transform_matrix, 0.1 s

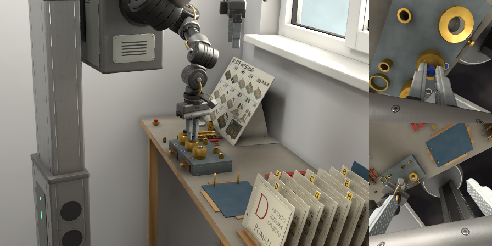R 381 -136 457, 0 0 -100, -45 -89 0, 110. L 372 76 96, 0 0 -100, -99 -12 0, 14. Base. Camera -502 -1456 701, 46 84 -30, 88 -47 3
right matrix: 0.891 -0.454 0.003 0.381 -0.454 -0.891 0.001 -0.136 0.002 -0.003 -1.000 0.457; gripper: 0.110
left matrix: 0.123 -0.992 0.000 0.372 -0.992 -0.123 0.002 0.076 -0.002 -0.001 -1.000 0.096; gripper: 0.014
base: 0.000 0.000 0.000

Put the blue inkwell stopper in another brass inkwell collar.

left matrix: 0.118 -0.993 0.001 0.371 -0.993 -0.118 0.002 0.076 -0.002 -0.001 -1.000 0.096; gripper: 0.008
